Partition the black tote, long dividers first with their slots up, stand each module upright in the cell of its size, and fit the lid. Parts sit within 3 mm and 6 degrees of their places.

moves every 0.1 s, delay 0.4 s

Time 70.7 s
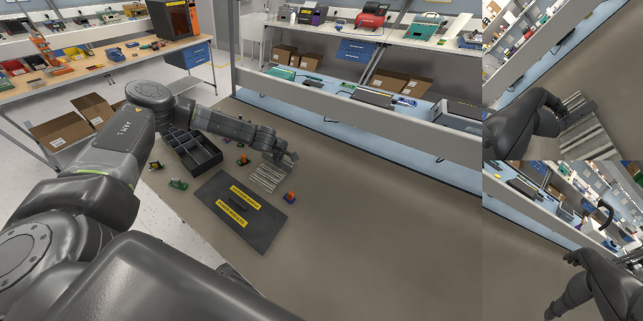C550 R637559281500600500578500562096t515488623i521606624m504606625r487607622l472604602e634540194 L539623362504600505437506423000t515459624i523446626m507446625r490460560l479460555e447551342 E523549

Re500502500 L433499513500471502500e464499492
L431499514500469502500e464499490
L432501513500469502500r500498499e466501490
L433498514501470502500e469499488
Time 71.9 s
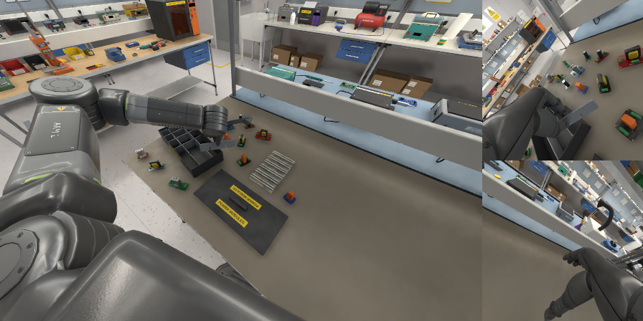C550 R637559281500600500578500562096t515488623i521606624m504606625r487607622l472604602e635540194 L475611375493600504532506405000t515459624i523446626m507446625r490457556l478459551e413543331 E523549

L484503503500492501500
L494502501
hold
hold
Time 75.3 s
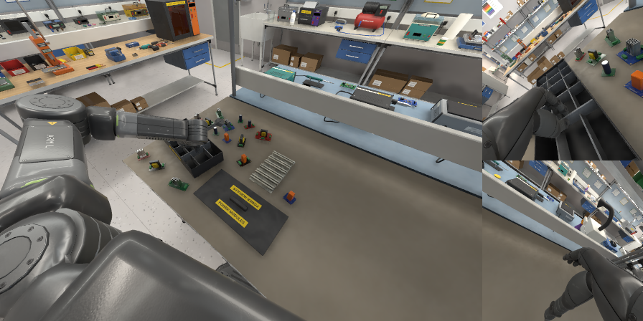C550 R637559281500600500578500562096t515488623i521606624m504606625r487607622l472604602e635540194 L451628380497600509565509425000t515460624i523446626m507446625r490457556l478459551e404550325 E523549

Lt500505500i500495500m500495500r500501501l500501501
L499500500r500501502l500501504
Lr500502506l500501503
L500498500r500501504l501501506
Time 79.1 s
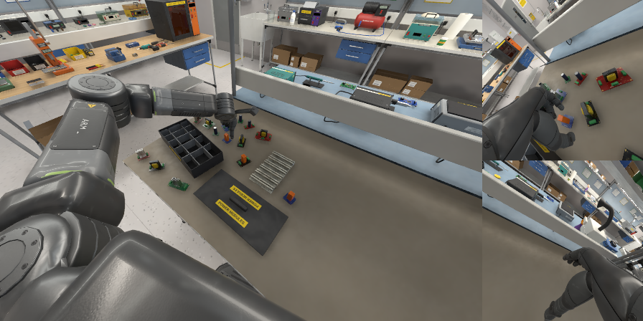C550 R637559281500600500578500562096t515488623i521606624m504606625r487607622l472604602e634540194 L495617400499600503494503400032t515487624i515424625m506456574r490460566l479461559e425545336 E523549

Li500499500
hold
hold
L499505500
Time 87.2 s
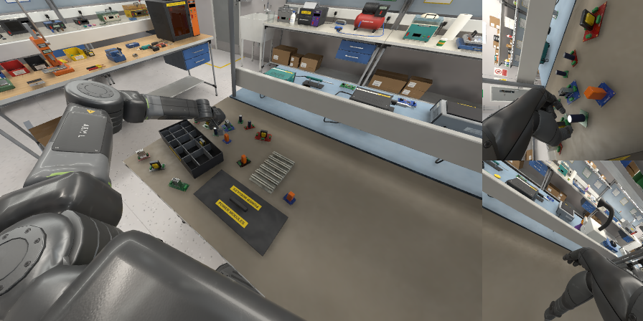C550 R637560281500600500578500562096t515488623i521606624m504606625r487607622l472604602e635540193 L468626420465587535431502427015t515474624i516432625m506457574r490460566l479461560e420548335 E523549

Lt499497500i500506500
Lt500498499i500504499
Lt501492498i502508497m500500498r500500498l500500498
L499494499t502486496i502512495m500500497r500500497
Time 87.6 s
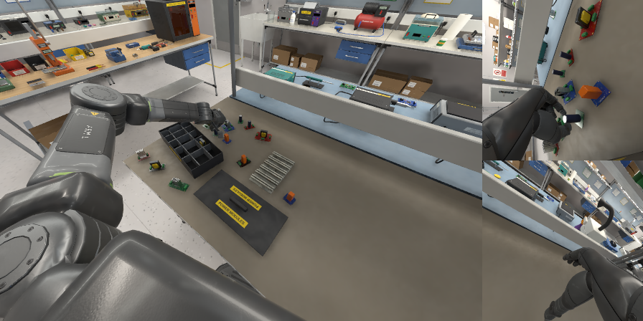C550 R637560281500600500578500562096t515488623i521606624m504606625r487607622l472604602e635540193 L468628420465587535431502428007t515469624i516438626m506457574r490460566l479461560e421549335 E523549

L500486500t502485495i502512495m500500497r500500497l501500497
L500473500t502485495i502513495m500500497r500500497
L499462500i502513496m500500497r500500497l501499498e493478496
L489459498500496500500m500500497r500500497l500500498
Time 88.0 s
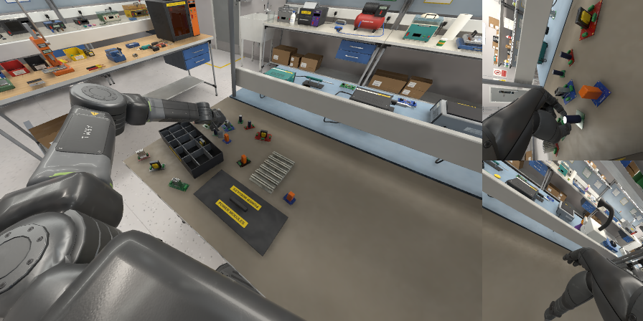C550 R637560281500600500578500562096t515488623i521606624m504606625r487607622l472604602e635540193 L468628420465587535431502428005t515469624i516441625m506456573r490460565l479461559e421549335 E523549

L472466495500489500500m500500497r500500497l500500498
L454478492500482500500e471499484
L442489491500478500500m500500497r500499497l500499498
L435497490500476500500
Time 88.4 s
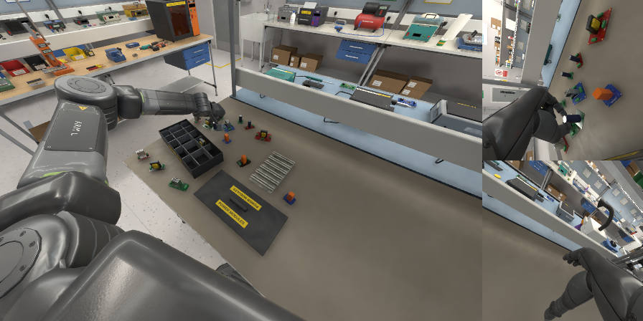C550 R637560281500600500578500562096t515488623i521606624m504606625r487607622l472604602e635540193 L468617420465587536431502428004t515467624i516440625m507456570r490460562l479460556e419545334 E523549

L434498491501475500500m500500497r500499498l500499498
L434500491501474501500
L435500490500474501500
L438499491500475501500m500499498r499499499l500499499e487501488
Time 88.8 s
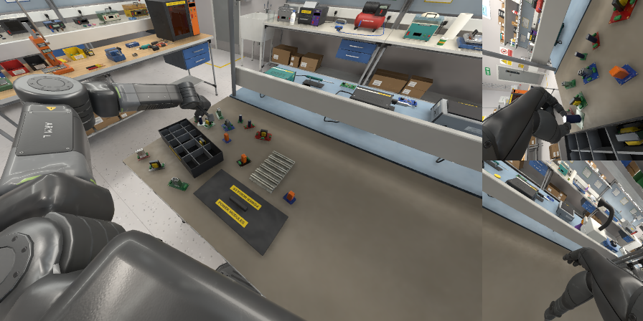C550 R637559281500600500578500562096t515488623i521606624m504606625r487607622l472604602e635540194 L450609416458587526451502413004t515467624i516440625m507456566r490459558l479460553e409541328 E523549

L444499492500478501500e489500490
L457501494500483501500e493501494
L474505496500490500500e497502497
L489506498500495500500
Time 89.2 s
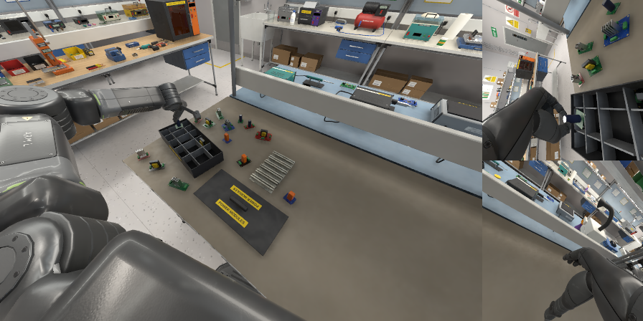C550 R637559281500600500578500562096t515488623i521606624m504606625r487607622l472604602e635540194 L423609412451587511484503401004t515467624i516440625m507456564r490459557l478459552e400544322 E523549

L496503499
hold
hold
L501499500
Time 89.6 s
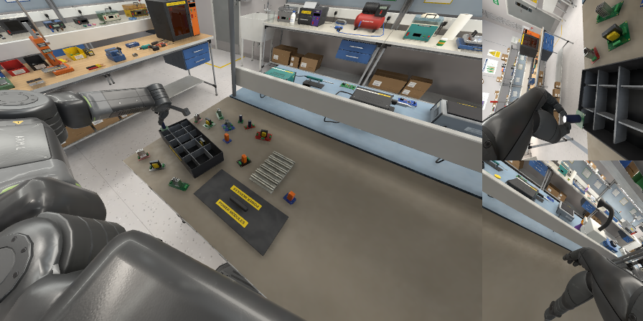C550 R637559281500600500578500562096t515488623i521606624m504606625r487607622l472604602e635540194 L409611410450587501504503400004t515467624i516440625m507455562r490458556l478458551e397544319 E523549

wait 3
L501500500
hold
L501499500
hold
hold
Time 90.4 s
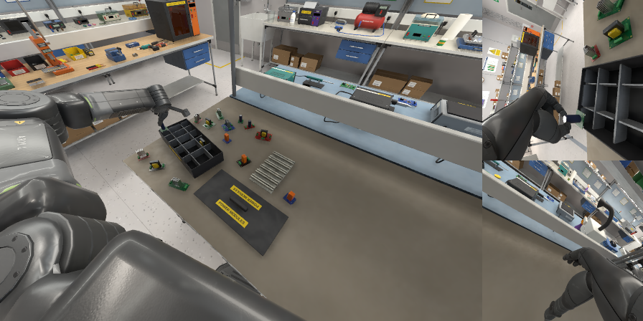C550 R637559281500600500578500562096t515488623i521606624m504606625r487607622l472604602e635540194 L408611410450586500505503400004t515467624i516440625m507455562r490458556l478458551e397545319 E523549

L501503501502495501500t501490497i502512496r500499499
L501506502503491501500t501492498i501510497
L501510501502493501500t501493499i501508498
L500510500t501494499i501507498m500500501r500500501
L499512498i501506498m500500502l501501501
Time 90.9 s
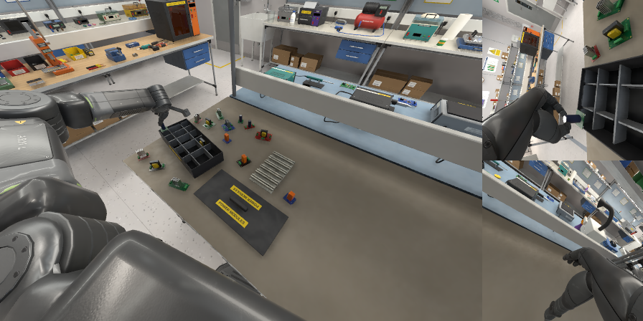C550 R637559281500600500578500562096t515488623i521606624m504606625r487607622l472604602e635540194 L408611410449586500505503400004t515467624i516440625m507455562r490458556l478458551e398545319 E523549

L499513498t501494498i501505498r500500502
L499516499t501495499m500501502l501501502
L500517500m500501502r500500502
L501516500i501505499m500501502
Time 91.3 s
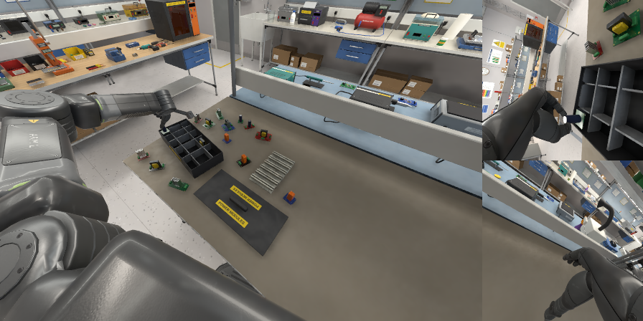C550 R637559281500600500578500562096t515488623i521606624m504606625r487607622l472604602e635540193 L408616410449586498513505401006t515469625i516440626m507455563r490458556l478458551e400546322 E523549

L500513500t500496499i500503499
L500509499t500499500i500501500m500500499r500500499
L500506500t500501500i500500499
Lt500502500i500499500
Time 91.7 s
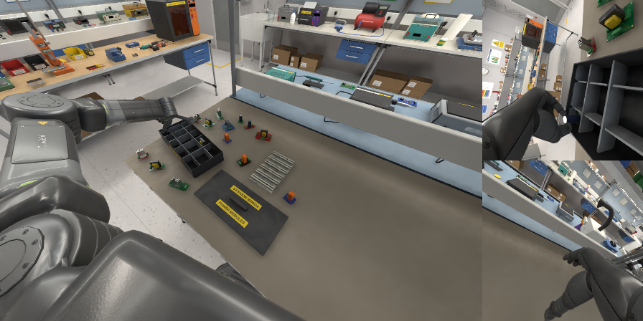C550 R637559281500600500578500562096t515488623i521606624m504606625r487607622l472604602e635540194 L408622410449586498513505401005t515469625i516440625m507456565r490458559l479459553e401548323 E523549

L500501500t500502500i500498500
Lt500502500i499497500
Lt500502500
hold
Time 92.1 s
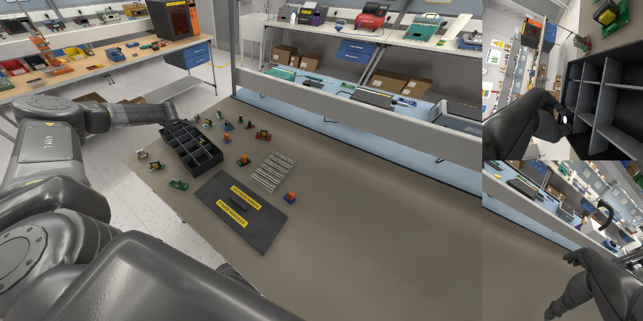C550 R637559281500600500578500562096t515488623i521606624m504606625r487607622l472604602e635540194 L408626410449586498513505401007t515470625i516439625m507456565r490458558l479459553e402550324 E523549

Lt501502500i500497501
hold
L499499499t501503500
Li500496501
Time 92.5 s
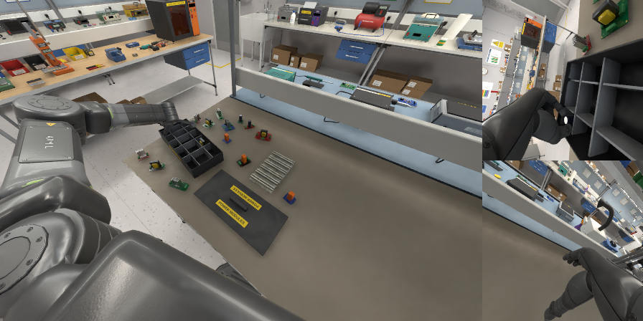C550 R637559281500600500578500562096t515488623i521606624m504606625r487607622l472604602e635540194 L408626410449586498513506401009t515471625i515438625m507456565r490458558l479459553e403550324 E523549

hold
Li499496500
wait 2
L500492500
L500484500t501507501i499491501m500500502r500500501l500500501
L505477502501500498500t500510500i499488500m500502503r500500502l500500503
L513476504501498496500t499507500i500493500m499500507e502490502
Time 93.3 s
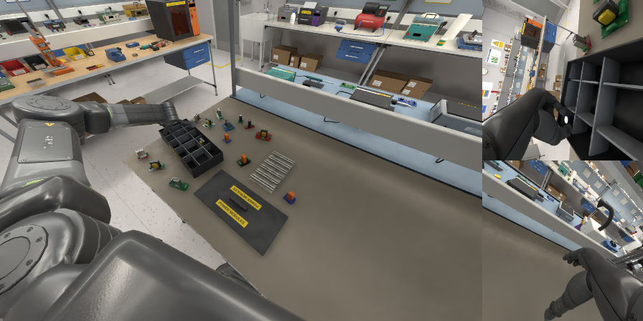C550 R637559281500600500578500562096t515488623i521606624m504606625r487607622l472604602e635540194 L408626410449586498513506401010t515472624i516437625m507456565r490458558l479459553e402550324 E523549

L532482510503496490500t499503500i501499500m499500506r500503504l500500503e513492511
L550491517504494485500t499499500i500502500m500499505r500502504
L560497521505493482500i500501500r500501505l500500502
L563498522505492481500r500500502
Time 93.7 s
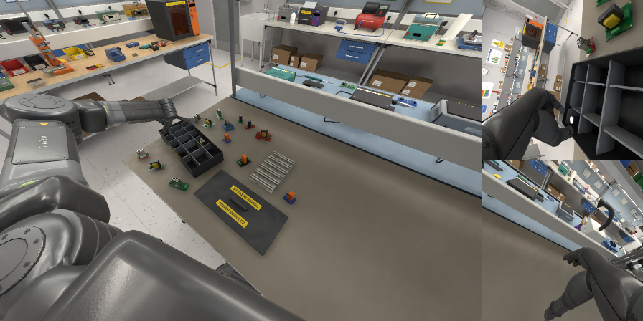C550 R637559281500600500578500562096t515488623i521606624m504606625r487607622l472604602e635540193 L408621410449586498513506401020t516478625i515428625m507457567r490458559l478459554e401548323 E523549

L563499520505492481500m500500501r500500502
L562499520506492481500l500501501e534505518
L562499520506492481500e536503516
L561498520506492480500
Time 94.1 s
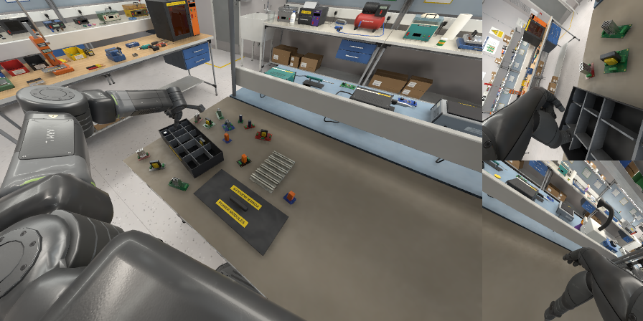C550 R637559281500600500578500562096t515488623i521606624m504606625r487607622l472604602e635540194 L426617416465594500521508403023t515480625i515427625m506457573r490460564l478459557e408546328 E523549

L563498520505492480500l501501501
L560500519505492481500
L553503517505493484500
L539508513504495488500
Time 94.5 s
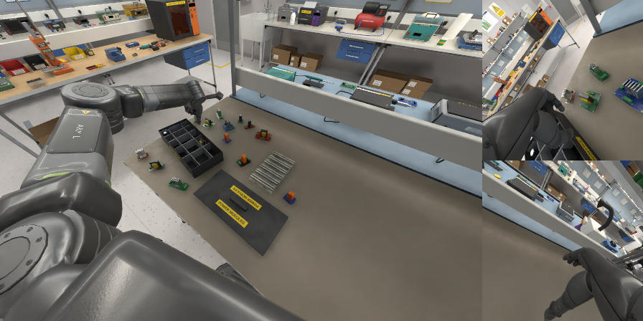C550 R637559281500600500578500562096t515488623i521606624m504606625r487607622l472604602e635540193 L451617424490599504534507406023t515480624i515427625m507457574r490460566l478460559e422548335 E523549

L524512508503497492500
L510513503
L501508500
L499502499501500499500
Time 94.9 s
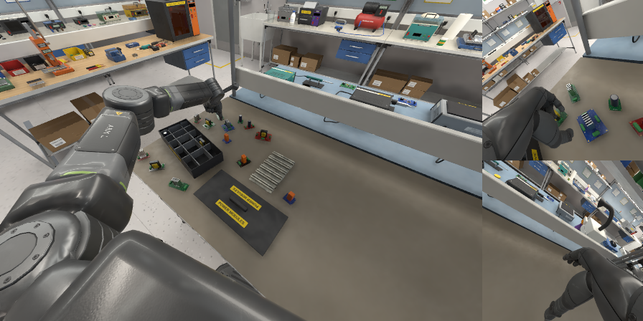C550 R637559281500600500578500562096t515488623i521606624m504606625r487607622l472604602e634540193 L475618432515598511545503411023t515480624i515427625m507457574r490460566l479461560e437553340 E523549

hold
hold
hold
L500504500
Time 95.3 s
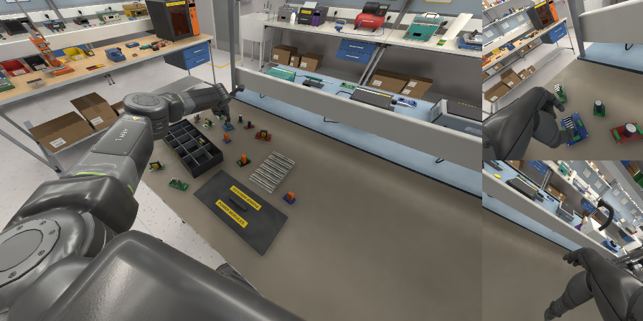C550 R637559281500600500578500562096t515488623i521606624m504606625r487607622l472604602e634540193 L483622435521597514548502412023t515480624i515427625m507457574r490460566l479461560e443557341 E523549

L499509500
L499513499
L498511499t500497500i500502500
L499509499500500500500t500495500i500505500
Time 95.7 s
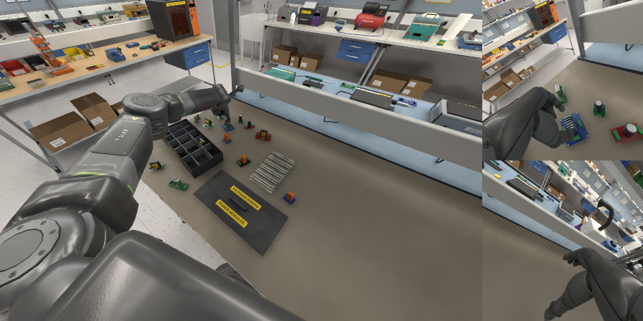C550 R637559281500600500578500562096t515488623i521606624m504606625r487607622l472604602e634540193 L482623435522597514548502412023t515480624i515427625m507457574r490460566l479461560e442557341 E523549

L499506500t500495500
L499503500t500495500i500505500
Lt500495500i500505500
L499499499t500495500i500505500
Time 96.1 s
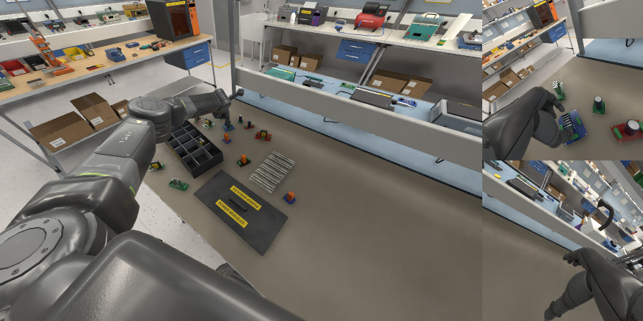C550 R637559281500600500578500562096t515488623i521606624m504606625r487607622l472604602e634540193 L482627435522597514548502412021t515479625i515428625m507457574r490460566l479461560e444560340 E523549

Lt500498499i500502499
Lt501493498i501507498m500500499r500499498l500500499
Lt501488496i502512496m500500497r500500497l501500497
Lt501486496i502514496r500500497
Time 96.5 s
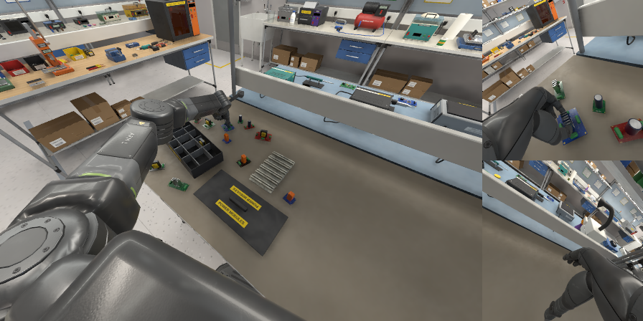C550 R637559281500600500578500562096t515488623i521606624m504606625r487607622l472604602e634540193 L482629435522597514548502412013t515473625i515433626m507457574r490460566l479461560e445561340 E523549

Lm500500497r500500497l501500497
L499498499m500500497r500500497
Lm500500497r500500497l500500498
Lm500500497r500500497l500500498
hold
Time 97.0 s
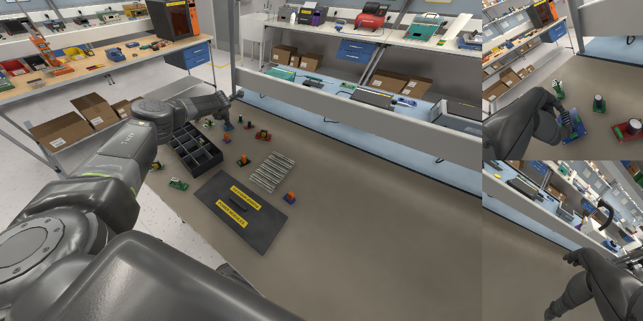C550 R637559281500600500578500562096t515488623i521606624m504606625r487607622l472604602e634540193 L482629435522597514548502412011t515472624i515434625m507457572r490460564l479461557e445561340 E523549

Lm500500497r500499497l500499498
L499494499
L499485499m500500497l500499498e496488501
L499473499m500499498r499499499l500499499
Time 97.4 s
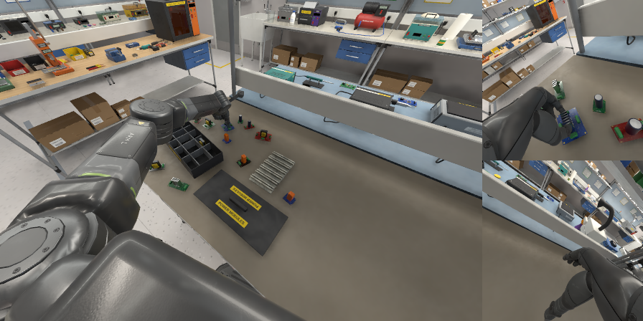C550 R637559281500600500578500562096t515488623i521606624m504606625r487607622l472604602e634540193 L482629435522597514548502412011t515472624i515434625m507457567r490460560l479461554e445561340 E523549

L498461499
L492459491500499500500
L482465478500497500500m500499499r500499499l500499499
L469478463499495500500
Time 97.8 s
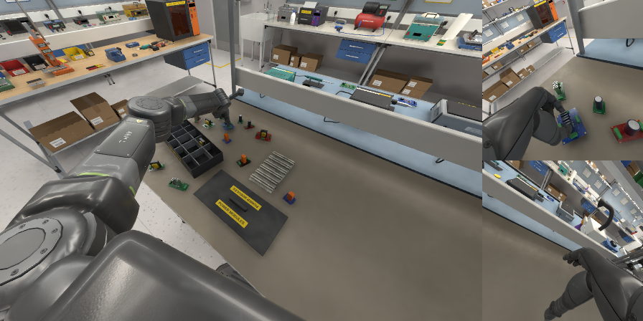C550 R637559281500600500578500562096t515488623i521606624m504606625r487607622l472604602e634540193 L482625435522597514548502412011t515472624i515434625m507456564r490459557l479460552e444559340 E523549

L461490453499494500500e442485481
L457497448499494500500e442489476
L457500446499493500500
L457500447500493500500
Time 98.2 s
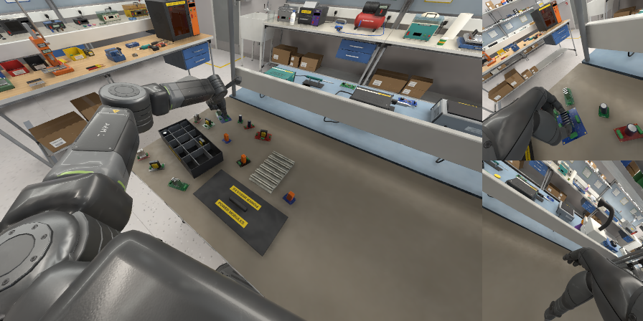C550 R637559281500600500578500562096t515488623i521606624m504606625r487607622l472604602e634540193 L478611429521597515550503414012t515472624i515434625m507455563r490458556l478459551e434551339 E523549

L457501446500493500500
L460500450499494500500
L464499454499494500500
L472502465499495500500
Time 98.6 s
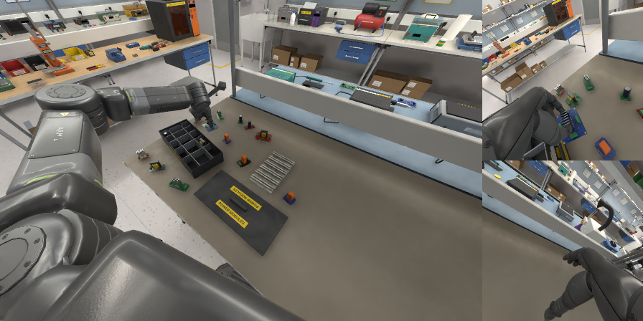C550 R637560281500600500578500562096t515488623i521606624m504606625r487607622l472604602e635540194 L462610410520597517558503419012t515472624i515434625m507455562r490458556l478458551e412547331 E523549

L483506479
L492507490
hold
hold
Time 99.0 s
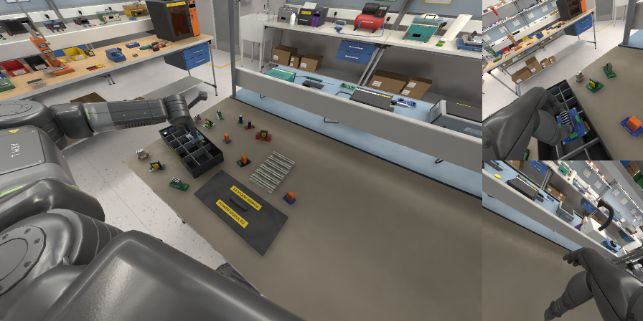C550 R637560281500600500578500562096t515488623i521606624m504606625r487607622l472604602e635540194 L447610391518596519565503424012t515472624i515434625m507455562r490458556l478458551e395548317 E523549

hold
L500500500
hold
hold
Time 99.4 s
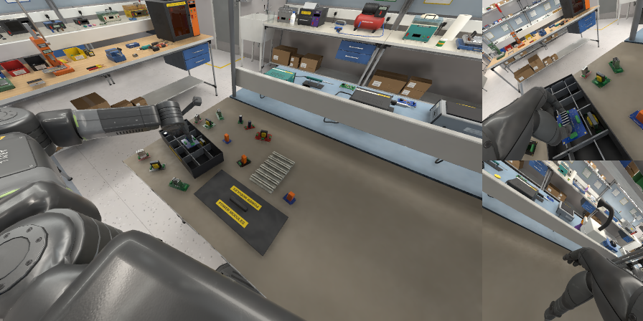C550 R637560281500600500578500562096t515488623i521606624m504606625r487607622l472604602e635540194 L444612387518597519566502425012t515472624i515434625m507455562r490458556l478458551e390549312 E523549

L501500501
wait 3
L501508500
L501516499500499499500
L501519499
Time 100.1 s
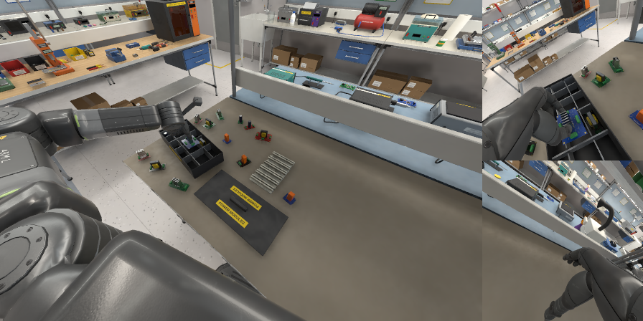C550 R637560281500600500578500562096t515488623i521606624m504606625r487607622l472604602e635540194 L444613387518597518566502425012t515472624i515434625m507455562r490458556l478458551e391549312 E523549

L500516500
L500516500e504500505
L500518500
L500517500
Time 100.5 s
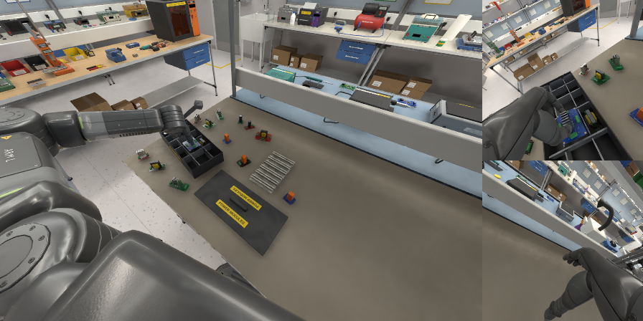C550 R637560281500600500578500562096t515488623i521606624m504606625r487607622l472604602e635540194 L444617387518597518566502425012t515472624i515434625m507455562r490458556l478458551e391550313 E523549

L500516500t501490498i502510498r500499500
L500513500t500497499i500503499
L500508500t500501500i500499500r500501500
Lt500501500i500499500r500501500
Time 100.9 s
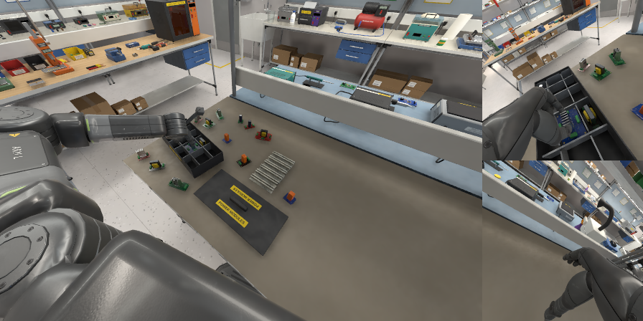C550 R637559281500600500578500562096t515488623i521606624m504606625r487607622l472604602e635540194 L445623387519596519566502425012t515472624i515434625m507455562r490458556l478458551e393550315 E523549

Lt500502500i500498500
L500500500t500502500i500498500
L500500500t500503500i500497500
Lt500503500i500498500m500501502r500500502l500501501
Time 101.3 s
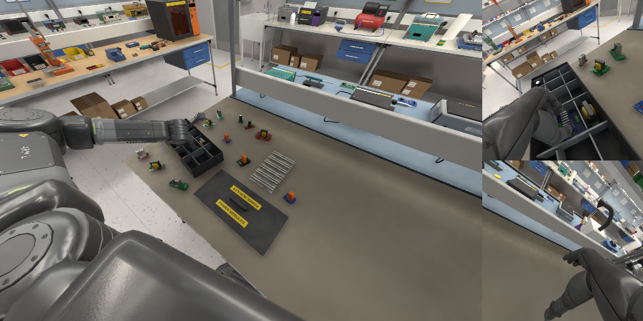C550 R637559281500600500578500562096t515488623i521606624m504606625r487607622l472604602e635540194 L444628387518597519566502425014t515473624i515433625m507455562r490458556l478458551e394551316 E523549

L500495500t500503500m500501506r500500504l500501504
L500488500i500499500m500502507r500501503l500501503
L502478499500502500500t500498500i500501500m499501509r500501508l501502507
L506471496500505501500t501493499i501505499m499500505r500501506l501501505
L516473491500513501500t500499500i500500501m500499504r500500505l501501504
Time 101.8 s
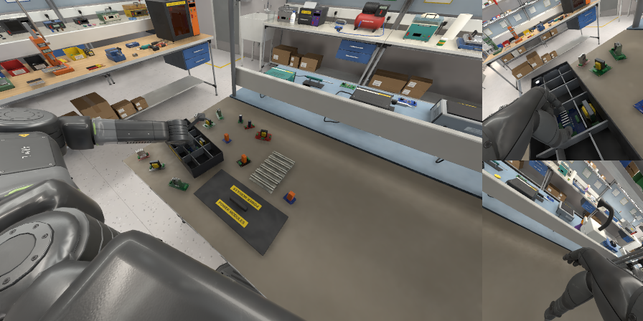C550 R637559281500600500578500562096t515488623i521606624m504606625r487607622l472604602e635540194 L444628387518597519566502425019t515476624i515429625m507455563r490458556l478459551e394551316 E523549

L528485483500525502500t500496499i500505499m500499501r500500501l500500501
L539494478500534503500t500502501i499500501m500500501r500500501l500500501
L542499476500537504500t500497500i500504499r499500500
L543499476500537503500t500502501i500498500r500500501e499497500
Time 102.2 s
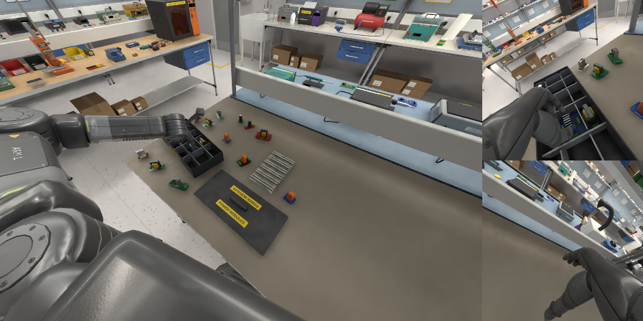C550 R637559281500600500578500562096t515488623i521606624m504606625r487607622l472604602e635540194 L445621386519597518564502423016t515475624i516430625m506457573r490460564l479461558e392550314 E523549

L543499475500537503500e503497503
L543499476501537503500e505496506
L544500475501537503500
L543499476500537502500r500500499
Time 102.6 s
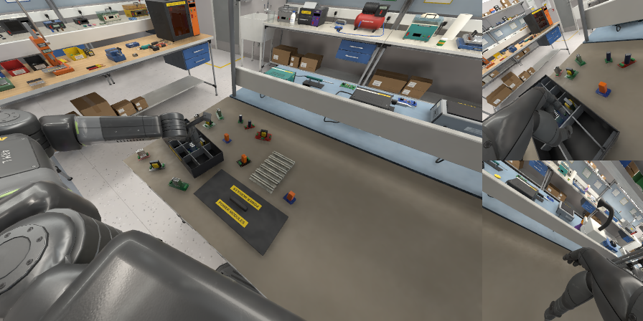C550 R637559281500600500578500562096t515488623i521606624m504606625r487607622l472604602e635540194 L459617379520597510529504404014t515474624i515432625m506457574r490460566l478461560e390550312 E523549

L543500475500537502500
L543500476501537502500
L543500475502537502500e522491521
Re500500501 L543499475502537502500e527487523
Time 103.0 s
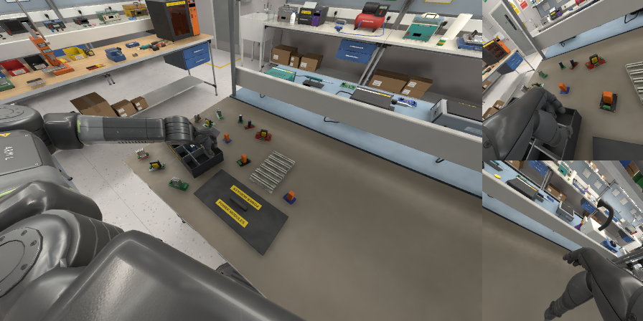C550 R637559281500600500578500562096t515488623i521606624m504606625r487607622l472604602e635540194 L476617368518598501478505403016t515475625i516431625m506457574r490460567l478461560e392548314 E523549

Re500500501 L544499475502538501500e532486524
L543499475502537501500e536487524
L543499475503537501500
L542499475504537500500
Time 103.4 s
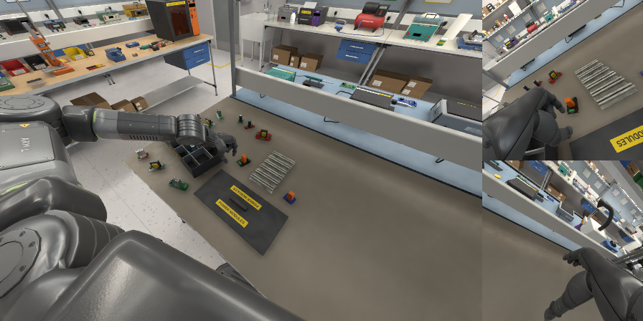C550 R637559281500600500578500562096t515488623i521606624m504606625r487607622l472604602e635540194 L493617358513599494434504425016t515475625i516431625m506457574r490460566l478461560e399546321 E523549

L543500474503537500500
L542499474503537500500
L542499473503537499500
L542499473504538499500
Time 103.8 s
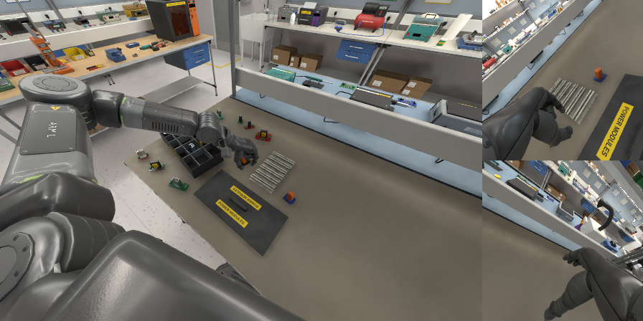C550 R637559281500600500578500562096t515488623i521606624m504606625r487607622l472604602e635540194 L510617348507599492405504468016t515475625i516431625m506457574r490460566l479461560e412542330 E523549

L542500474504537499500e554516512
L541501474503536499500e559514509
L538503476503534499500e557514504
L528506482503526499500
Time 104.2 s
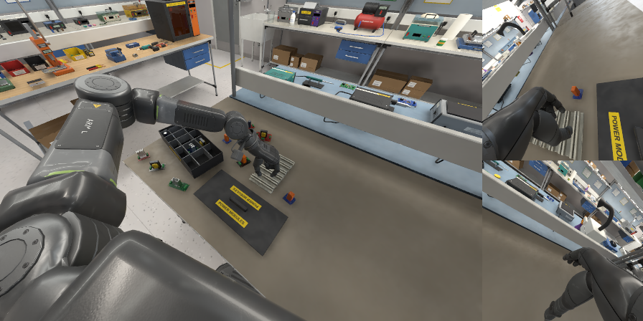C550 R637560281500600500578500562096t515488623i521606624m504606625r487607622l472604602e634540194 L527617338503600494402504518016t515475625i516431625m506457574r490460566l478461560e429546338 E523549

L516512489502516499500
L504513496501506500500
L500506499
L499501500500500500500
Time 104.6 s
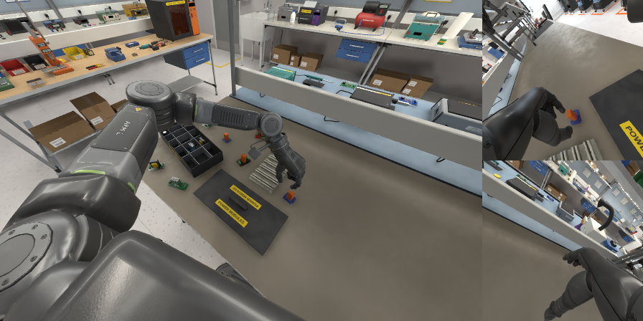C550 R637559281500600500578500562096t515488623i521606624m504606625r487607622l472604602e634540194 L543617328501600497422503563016t515475625i516431625m506457574r490460566l479461560e451551342 E523549

L499499500
hold
hold
hold
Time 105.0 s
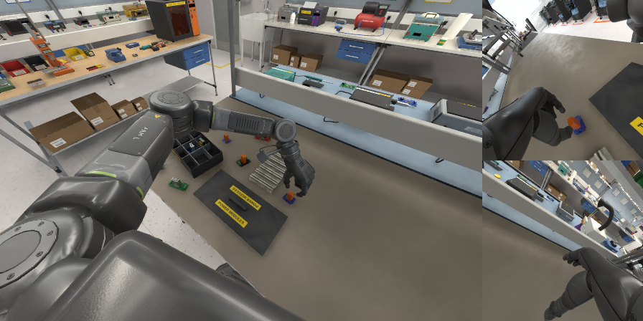C550 R637559281500600500578500562096t515488623i521606624m504606625r487607622l472604602e634540194 L548622325501600499432502573016t515475625i516431625m506457574r490460566l479461560e458556341 E523549

L498499500
L497498500
hold
hold
